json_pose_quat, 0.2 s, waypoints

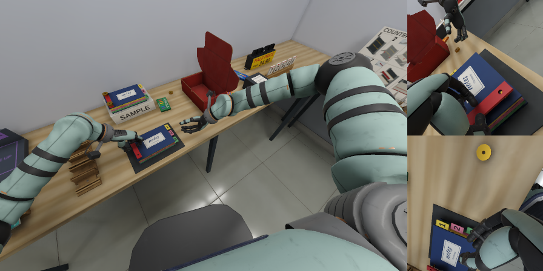R 503 -44 93, 15 98 -11, -2 -11 -99, 18, tips 13 24 105, 18 54 106, 4 54 106. L 474 166 46, -7 1 -100, -38 92 3, 6, tips 15 -25 91, 15 -51 92, 5 -37 55. Base. Camera 141 -20 544, 54 -17 -82, -25 -97 4
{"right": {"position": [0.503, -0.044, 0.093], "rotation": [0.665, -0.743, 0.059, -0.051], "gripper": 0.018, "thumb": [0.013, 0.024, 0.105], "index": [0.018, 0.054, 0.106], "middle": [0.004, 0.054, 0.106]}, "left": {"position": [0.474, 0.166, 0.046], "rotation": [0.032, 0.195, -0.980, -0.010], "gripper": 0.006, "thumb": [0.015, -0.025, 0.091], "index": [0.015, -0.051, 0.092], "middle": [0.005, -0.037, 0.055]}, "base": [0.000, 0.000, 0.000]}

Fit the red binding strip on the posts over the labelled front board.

{"right": {"index": [0.018, 0.055, 0.106], "middle": [0.004, 0.053, 0.105]}, "left": {"position": [0.473, 0.166, 0.042], "gripper": 0.000, "thumb": [0.015, -0.029, 0.089], "index": [0.016, -0.048, 0.090]}}
